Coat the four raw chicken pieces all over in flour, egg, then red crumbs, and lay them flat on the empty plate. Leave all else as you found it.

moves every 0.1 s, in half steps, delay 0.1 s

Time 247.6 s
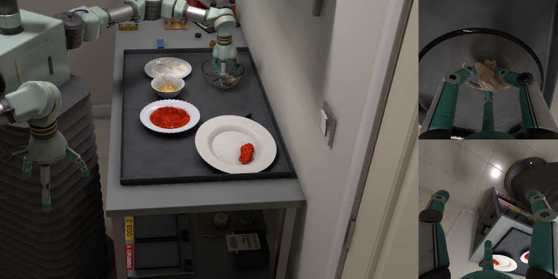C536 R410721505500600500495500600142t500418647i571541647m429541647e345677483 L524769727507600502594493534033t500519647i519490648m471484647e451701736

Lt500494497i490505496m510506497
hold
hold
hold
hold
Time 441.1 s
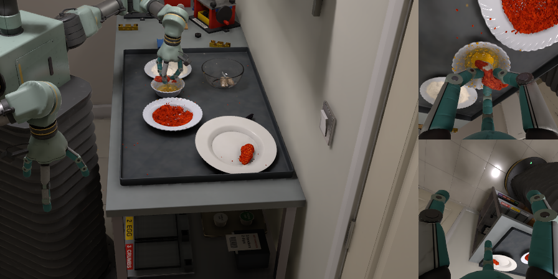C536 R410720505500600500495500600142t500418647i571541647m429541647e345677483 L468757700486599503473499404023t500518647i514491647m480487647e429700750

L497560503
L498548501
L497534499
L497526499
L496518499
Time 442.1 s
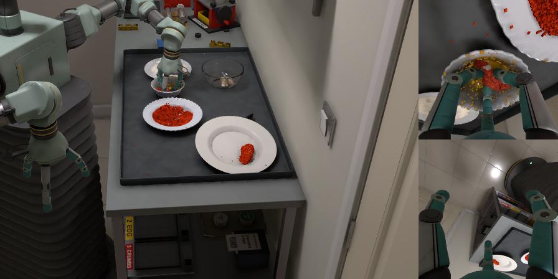C536 R411721505500600500495500600142t500418647i571541647m429541647e345677483 L469771701491600503473500404023t500518647i514491647m481487647e427702751

L501488497493500479500
L501476497
L499452498
L499430496
L498420482
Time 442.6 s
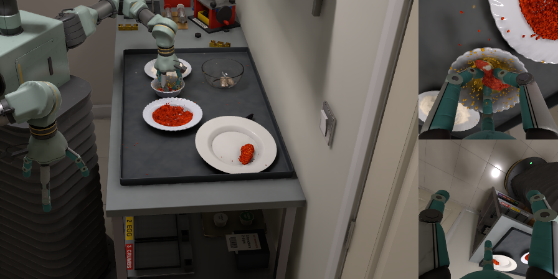C536 R410721505500600500495500600142t500418647i571541647m429541647e346677483 L470768701505600498473500404023t500518647i514491646m481487647e420705754

L499424460
L504446423501500502500
L509470389503500503500
L514488365502500506500
L514496352502502506500
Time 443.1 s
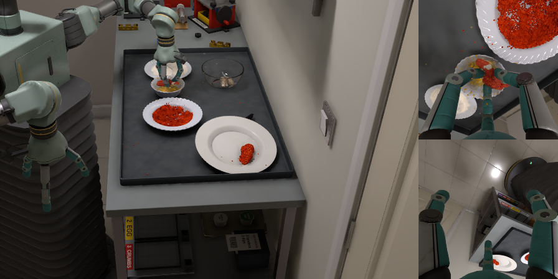C536 R410720505500600500495500600142t500418647i571541647m429541647e346677483 L471756691504600499473500404023t500518647i514491646m481487647e429700750

L512498348e641442392
L510504353499502504500e631448380
L508520373499500504500e609468390
L505540401
L502562438
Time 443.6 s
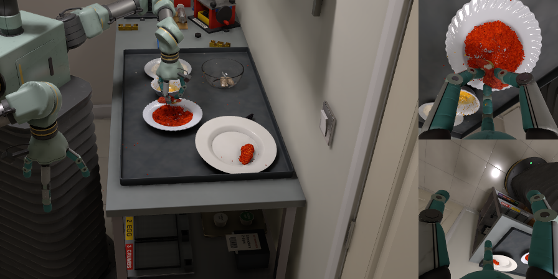C536 R411721505500600500495500600142t500418647i571541647m429541647e345677483 L474757662501600500472500404023t500518647i514491646m481487647e456690730

L500572468
L499566490
L497552499
L496530501
hold
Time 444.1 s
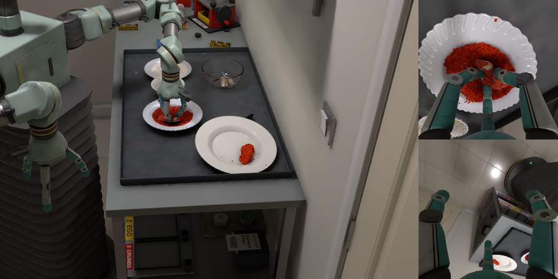C536 R410721505500600500495500600142t500418647i571541647m429541647e345677483 L474769654500600500472500404023t500518647i514491646m481487647e463694721

hold
hold
hold
hold
hold
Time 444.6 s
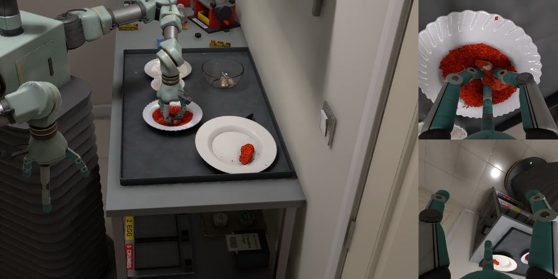C536 R410721505500600500495500600142t500418647i571541647m429541647e345677483 L474771654500600500472500404023t500518647i514491646m481487647e464695721

L497498497
L496498493
hold
L498498501
L503498516
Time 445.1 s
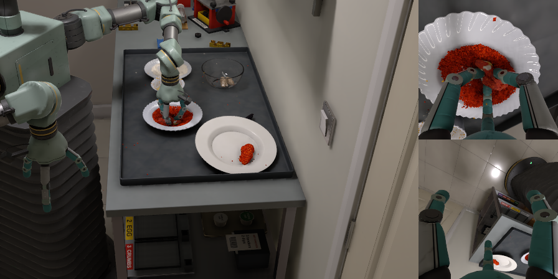C536 R410721505500600500495500600142t500418647i571541647m429541647e345677483 L474771653500600500472500404023t500518647i514491646m481487647e464695721

L506498530
L507498534
L507498527
L513496513
L518496496
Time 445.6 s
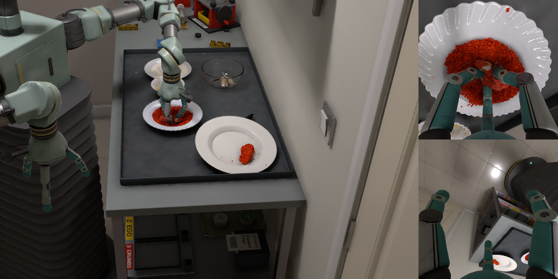C536 R410721505500600500495500600142t500418647i571541647m429541647e345677483 L475771657500600500472500404023t500518647i514491646m481487647e461695724

L519496487
L516498486
L510498492
hold
hold
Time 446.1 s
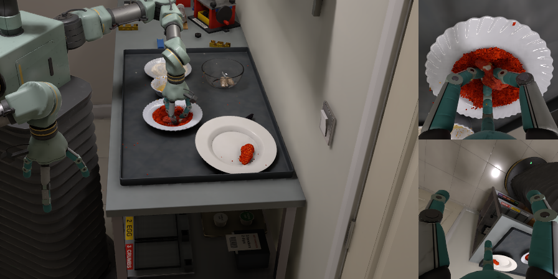C536 R411721505500600500495500600142t500418647i571541647m429541647e345677483 L479771656500600500472500404023t500518647i514491646m481487647e463695723

hold
hold
hold
hold
hold
